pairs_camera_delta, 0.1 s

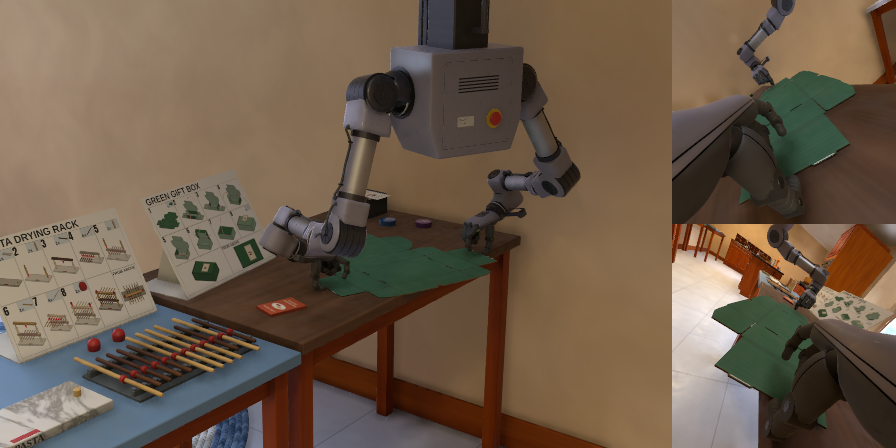R 431 86 2869, -22 97 0, -79 -18 -59, 34, tips 16 13 113, 24 80 114, 5 44 74, -11 40 66, -27 37 59. L -6 166 2599, 34 87 36, -79 47 -39, 35, tips 16 -12 113, 24 -80 114, 5 -44 74, -11 -40 66, -27 -37 60. Base. Camera 1707, 0 -96 -28

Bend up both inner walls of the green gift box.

R: position x=-2 y=+1 z=-2 rotation rx=+0.0 ry=+0.3 rz=+0.6 grip=-1 thumb thumb_x=+0 thumb_y=+0 thumb_z=+0 index index_x=+0 index_y=+0 index_z=+0 middle middle_x=+0 middle_y=+0 middle_z=+0 ring ring_x=+0 ring_y=+0 ring_z=+0 little little_x=+0 little_y=+0 little_z=+0 | L: position x=+3 y=+0 z=+2 grip=+1 thumb thumb_x=+0 thumb_y=+0 thumb_z=+0 index index_x=+0 index_y=+0 index_z=+0 middle middle_x=+0 middle_y=+0 middle_z=+0 ring ring_x=+0 ring_y=+0 ring_z=+0 little little_x=+0 little_y=+0 little_z=+0 | base forward=+0 left=+0 turn_left=+0.0
